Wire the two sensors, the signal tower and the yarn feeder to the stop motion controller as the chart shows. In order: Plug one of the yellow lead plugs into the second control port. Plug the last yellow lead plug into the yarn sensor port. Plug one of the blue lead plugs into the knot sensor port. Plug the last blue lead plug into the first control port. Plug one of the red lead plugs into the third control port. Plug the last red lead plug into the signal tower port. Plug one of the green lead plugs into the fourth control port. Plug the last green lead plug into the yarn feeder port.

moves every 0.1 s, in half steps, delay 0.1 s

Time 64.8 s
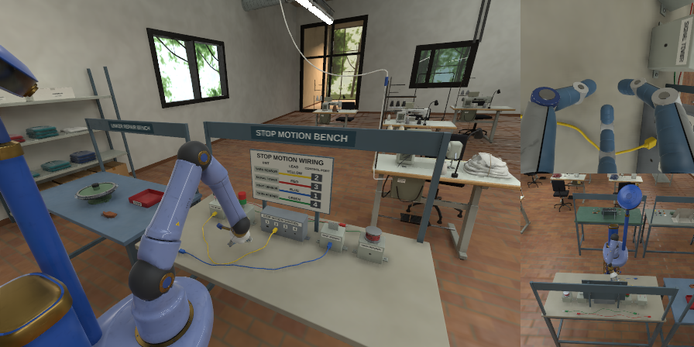C522 R462671474484574565572464559031t500476647i520512647m479512647e448550412

R398498497498472501500e466490504
R398496495500472502500
R397494493500472502500
R398492489501472504500
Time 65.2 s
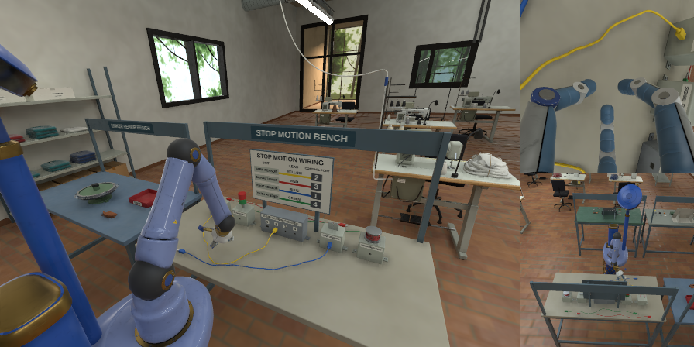C522 R439671474471574560558464573031t500476647i520512647m479512647e441548412

R401492484501472504500
R400492479501472504500
R403492476503474505500
R407494475503476505500
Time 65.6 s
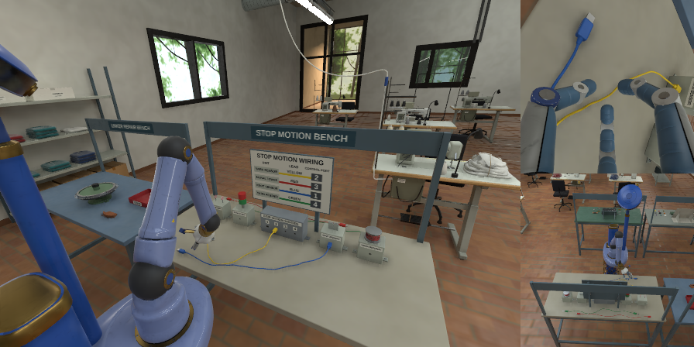C522 R417669469457573553543465583031t500476647i520512647m479512647e435546411

R427502480503480505500
R446512485501484504500
R467516490499490504500
R484516496500496502500
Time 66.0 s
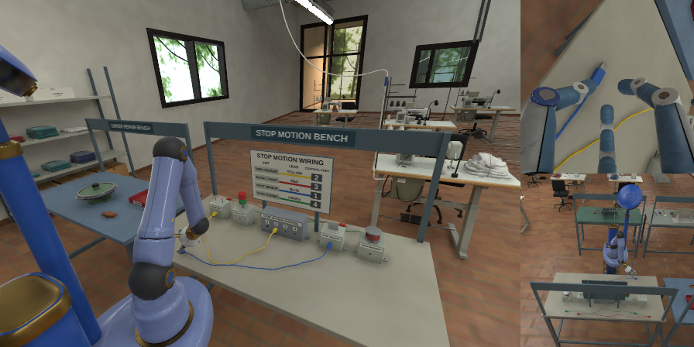C522 R402670465449571548533465588031t500476647i520512647m479512647e431546412

R496510499
hold
hold
hold
hold
